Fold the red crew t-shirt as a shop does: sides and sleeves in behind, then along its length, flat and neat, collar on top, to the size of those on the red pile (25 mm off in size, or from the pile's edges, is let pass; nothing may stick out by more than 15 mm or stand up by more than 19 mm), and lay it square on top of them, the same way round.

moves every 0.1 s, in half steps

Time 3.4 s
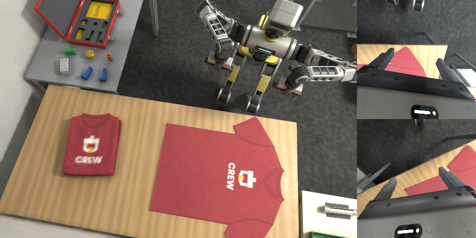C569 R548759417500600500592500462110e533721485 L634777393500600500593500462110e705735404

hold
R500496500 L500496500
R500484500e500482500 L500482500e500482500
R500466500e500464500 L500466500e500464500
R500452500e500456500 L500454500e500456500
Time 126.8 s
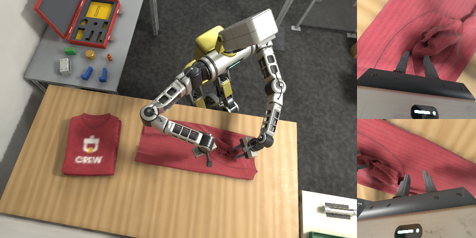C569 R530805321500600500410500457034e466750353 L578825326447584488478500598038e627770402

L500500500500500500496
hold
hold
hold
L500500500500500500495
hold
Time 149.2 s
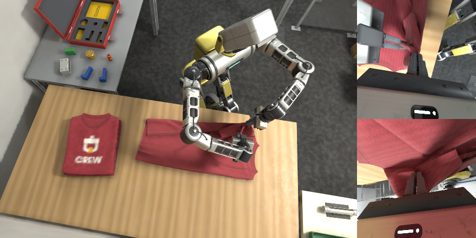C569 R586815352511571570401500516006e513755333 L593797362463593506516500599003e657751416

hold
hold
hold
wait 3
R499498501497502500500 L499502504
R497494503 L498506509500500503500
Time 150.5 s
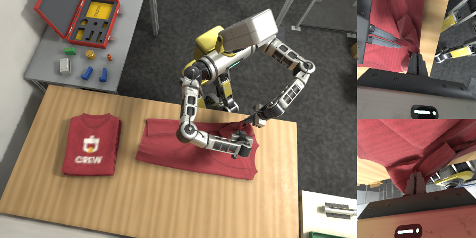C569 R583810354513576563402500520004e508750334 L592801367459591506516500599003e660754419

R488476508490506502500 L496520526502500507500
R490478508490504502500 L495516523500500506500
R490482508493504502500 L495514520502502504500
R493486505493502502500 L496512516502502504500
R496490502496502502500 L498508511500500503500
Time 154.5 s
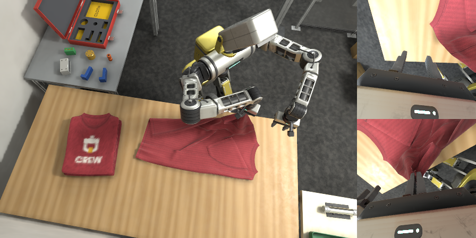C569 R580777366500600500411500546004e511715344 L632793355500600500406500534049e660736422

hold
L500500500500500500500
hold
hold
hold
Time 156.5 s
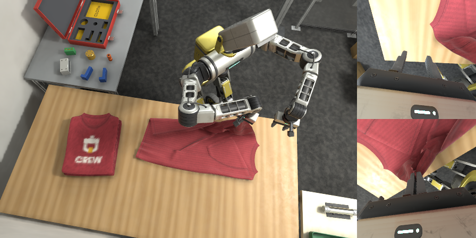C569 R576781358494600504414493550004e509718342 L632793355500600500406500533049e660736422

R488520465503506508500
R491520465502506507500
R491522465503506506500
R491522465503506506500
R493522466503506506500
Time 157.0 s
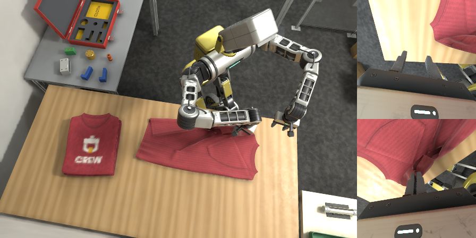C569 R573787348489599508417486555004e508721341 L632793355500600500406500533049e660736422

R494524468503506506500
R494524468502506504500
R496526469502504504500
R496528469502504504500
R497528470502506504500
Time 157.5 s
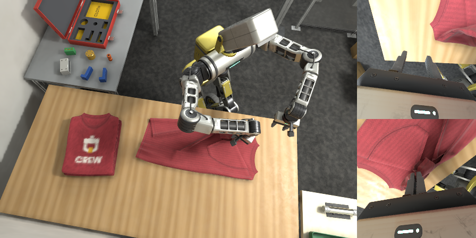C569 R572794340485598511421481558004e509726339 L632793355500600500406500533049e660736422

R497528470503506503500
R499530469503504503500
R496530469502504504500
R497530470502504504500
R497530470502504504500
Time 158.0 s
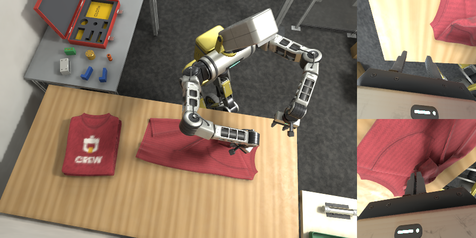C569 R571802332482597514424477561004e512730337 L632793355500600500406500533049e660736422

R497530470503506506500
R497530470
R499530472503502503500
R499530472504502504500
R499530472504504504500
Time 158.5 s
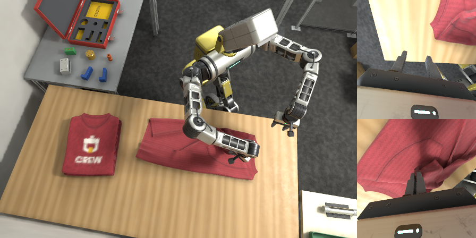C569 R570810324479596518427472562004e516735335 L632793355500600500406500533049e660736422

R499530472502504504500
R499530472502502504500
R500530473503502506500
R500528476504504504500
R499524480
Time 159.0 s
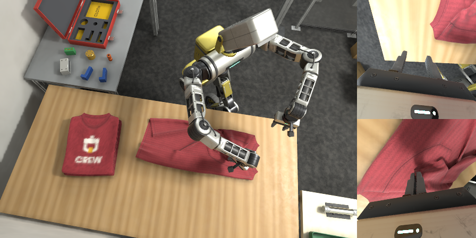C569 R570818317476594522430467563004e522741334 L632793355500600500406500533049e660736422

R499518483501502501500
R499512489
R501506496
hold
hold
hold
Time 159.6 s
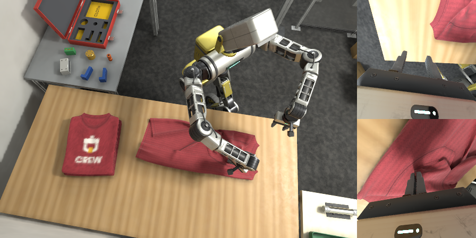C569 R570820315475594523430467563004e523744334 L632793355500600500406500533049e660736422

R500508497505500507500
R501514496510500512510
R504512496
R507506493503500503513
R509502490497500497500
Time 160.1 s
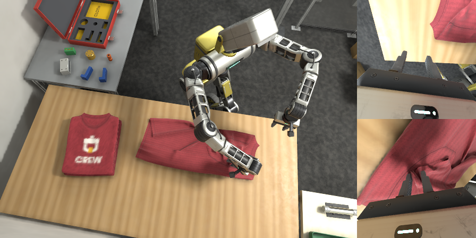C569 R571822313471592527432460562024e529747334 L632793355500600500406500533049e660736422

R516500485494500495504
R522496482490500491500
R522492482488500486503
R518480484485500484500
R514468488483500480500
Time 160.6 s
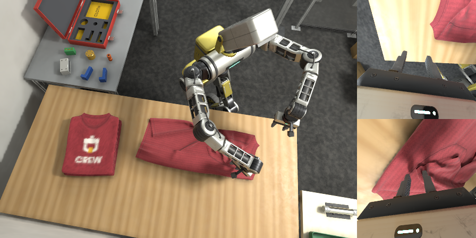C569 R576820309481597517429475565031e528745334 L632793355500600500406500533049e660736422

R507456493482494478500
R501454499483490480500e446458503
R500468500491492486500
R500488500498498496503
R501500499500500500500
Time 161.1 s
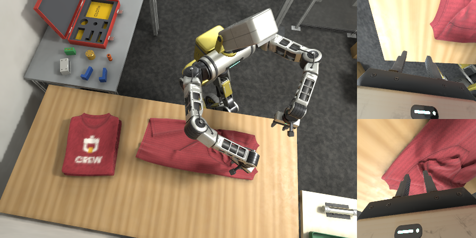C569 R576812308492599507423490563034e518737335 L632793355500600500406500533049e660736422

hold
hold
hold
R493496502500496500500
R486490503500490497500
R478480504498484496500
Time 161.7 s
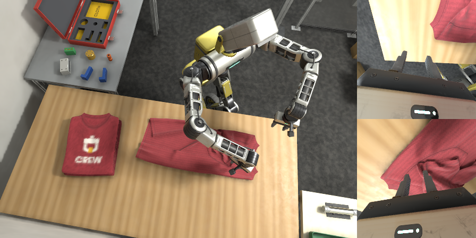C569 R575811309493600506421491561034e516737335 L632793355500600500406500533049e660736422

R471476506497480494500
R464472507495476493500
R459470506495472493503
R456472506495470493500
R456478506495470493500
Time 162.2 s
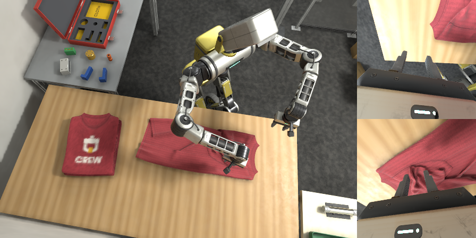C569 R565804311498600501409498541037e501734337 L632793355500600500406500533049e660736422

R454482506498470496500
R454484506500470500500
R452486505500470500500
R452488505500470500500
R451488504500470500500
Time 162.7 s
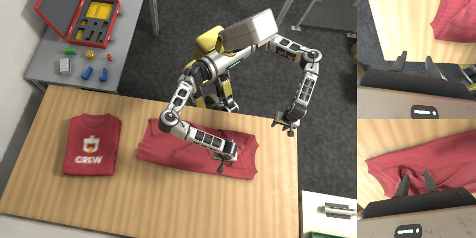C569 R553799312501600499401501513037e487736342 L632793355500600500406500533049e660736422

R452488505501470501500
R451490504501470501500
R449490502500470500503
R449492502500470500500
R452494502499470501500
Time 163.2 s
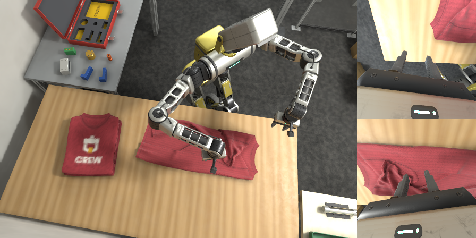C569 R539796314501600500401501485040e475740347 L632793355500600500406500533049e660736422

R455496502499472501500
R459498501501476501500
R469498499501482501500
R479500500500488500500
hold
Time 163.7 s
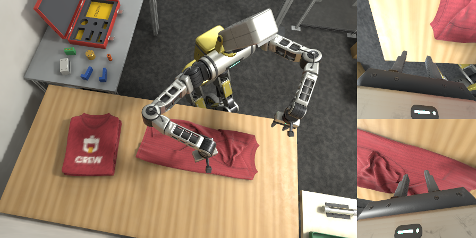C569 R530796314500600500406500465040e468745352 L632793355500600500406500533049e660736422

R497500500
hold
hold
B499500499
B499500492
B500500480
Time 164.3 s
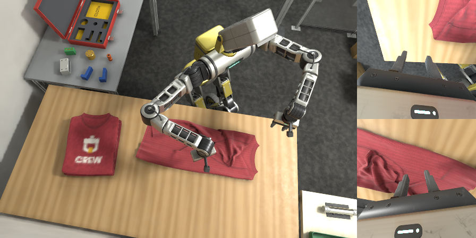C569 R527796315500600500406500466040e467745353 L630793354500600500406500535049e659736421

R497502500 B500500465
R497502500 L499500499 B500500452
B500500441
L497500500 B500500433
R499500501 L499500499 B500500428
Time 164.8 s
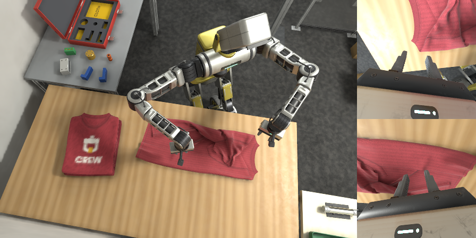C569 R499796323500600500401500487040e450745371 L609793340500600500415500553049e652736402

B500500427
B500500429
B500500434
B500500442
R501500499 B500500453
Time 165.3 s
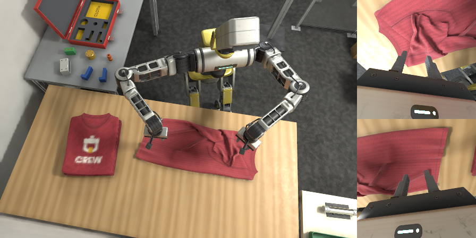C569 R470796341500600500401500511040e433745401 L580793331500600500431500572049e636736379

B500500466
L503500500 B500500480
R501500499
L503500500
R501500499
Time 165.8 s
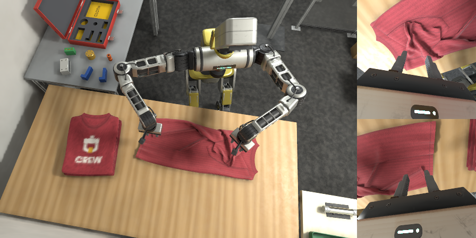C569 R465796345500600500401500516040e430745409 L575793329500600500435500576049e632736373

hold
hold
R501500501500504500500 L503500503
R500502503500510500500 L506502503500498500495
R500502506500516500500 L509504505
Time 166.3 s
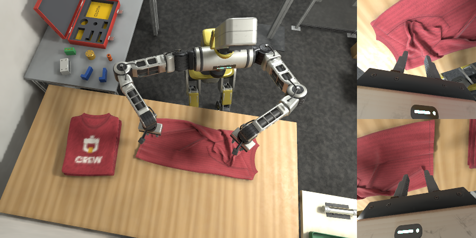C569 R465796345500600500402500521040e430745409 L575793330500600500434500575044e632736374

R500504506500520500497 L512506508500496500495
R502506507500524500500 L515508511500494500500
R502508507500528500500 L516510509500494500495
R502510507500530500500 L516512509500496500500
R502512507500530500500 L517514511500496500495
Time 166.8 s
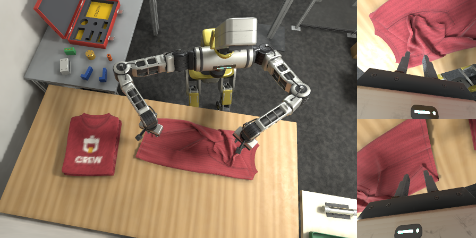C569 R465798347500600500410500544037e430746410 L579796332500600500431500572029e637736375

R500514508500530500500 L516516512500494500500
R502516510500530500500 L517518511500494500495
R503518508500530500500 L517520511500496500500
R502518507500530500500 L517522511500496500495
R502518507500530500500 L516524512500494500500
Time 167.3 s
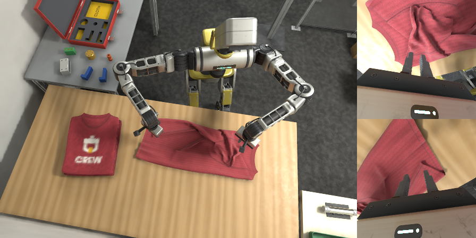C569 R466803349500600499427500568037e429748412 L584801335500600499427500569019e642738377

R500520508501528499497 L516524512500494500494
R500520508501528499500 L517524511501494499500
R502522507500530500500 L516524509501496499496
R503522508500530500500 L516526509500496500500
R503522508500530500500 L516528512500494500500
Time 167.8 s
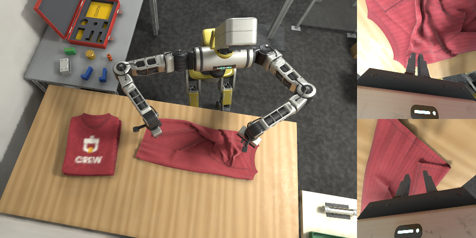C569 R466809352500600500448500585034e429750413 L589808338501600500424501565007e646741378

R502524507500530500500 L516528512
R502526507500530500500 L517528511500498500500
R502528507500528500500 L517532511
R502530507500528500500 L517536511501500501493
R502530507500526500500 L513536509
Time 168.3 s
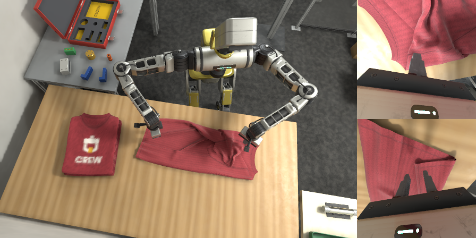C569 R467816353500600500473500596034e428751414 L593817341500600500423500564000e651745380

R500526506500524500500 L513532509
R502520504500518500500 L510526507
R500514503500512500500 L507518504
R501508501
hold
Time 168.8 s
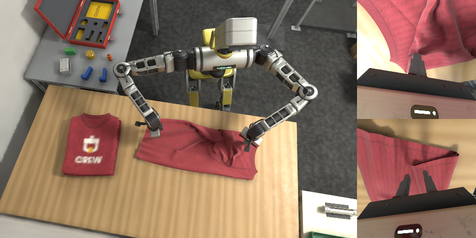C569 R467820354500600500485500599034e428752414 L595822342500600500423500564000e653748381

R500500500 L500500500
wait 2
R500502500 L500502500
R500506500 L500506500
R500510500 L500510500
R500512500 L500512500
R500514500 L500514500
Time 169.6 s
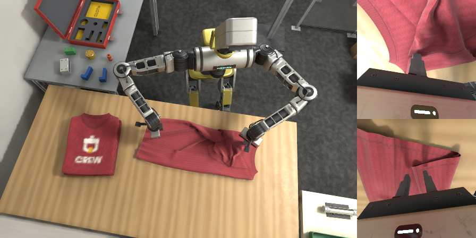C569 R467822354500600500485500599034e429752414 L595824342500600500423500564000e652749381

R500516500 L500516500
R500516500 L500516500
R500514500 L500514500
R500510500 L500510500
R500508500 L500506500
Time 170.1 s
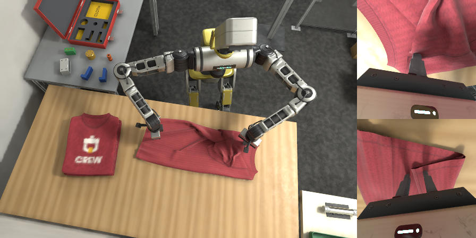C569 R467826354500600500485500599034e429752413 L595827342500600500423500564000e652751381

hold
hold
hold
hold
R500500500500500500493
hold
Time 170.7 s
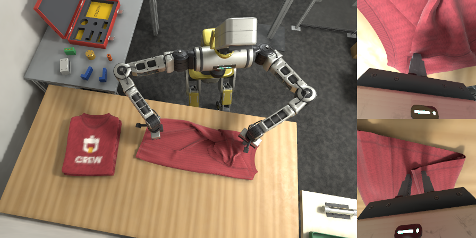C569 R467826354500600500485500599027e429752412 L595827342500600500423500564000e652751381

hold
hold
R500500500500500500493
hold
R500500500500500500493
hold
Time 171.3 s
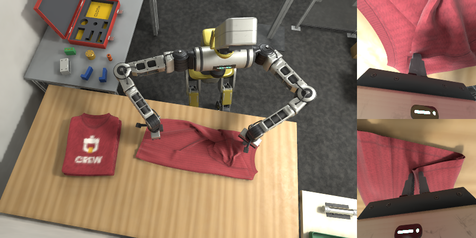C569 R467826354500600500485500599013e429752413 L595827342500600500423500564000e652751381

hold
hold
R501500499500500500495
hold
hold
R500500500500500500495
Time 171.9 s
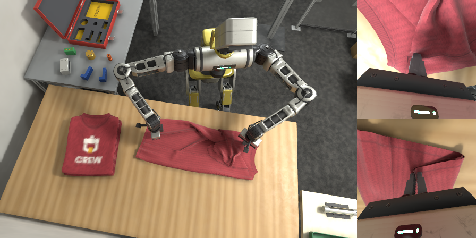C569 R467826354500600500485500599007e429752412 L595827342500600500423500564000e652751381

hold
hold
R499502499
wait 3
R497498500500502500500
R493494502500504500500
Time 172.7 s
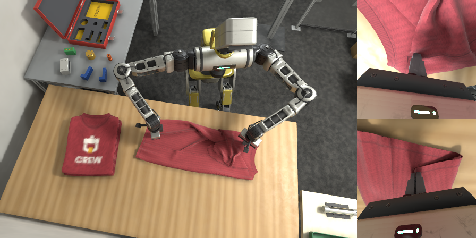C569 R467826354500600500485500599003e429752413 L595827342500600500423500564000e652751381

R487488505500506500500
R485484508500506500500
R480484507500508500500
R476486508500510500500
R473492508500512500500
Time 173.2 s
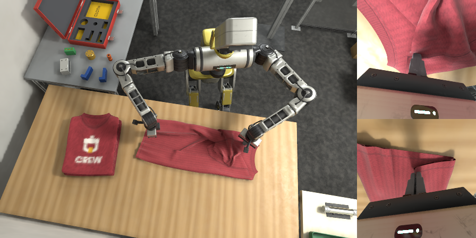C569 R462822356500600500492500600002e427754418 L595827342500600500423500564000e652751381

R474498511501512501500
R472500510501514501500
R472500510500514500500
R471502511500512500500
R471502511500512500500
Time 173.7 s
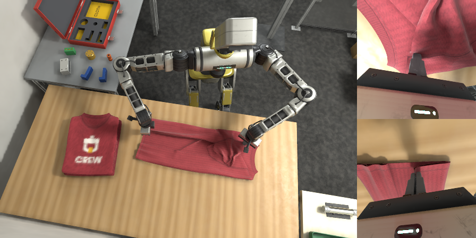C569 R455822359500600500504500600002e427756425 L595827342500600500423500564000e652751381

R474502511500512500500
R476502511500510500500
R480502507501508501500
R486502503501506501500
R493502502
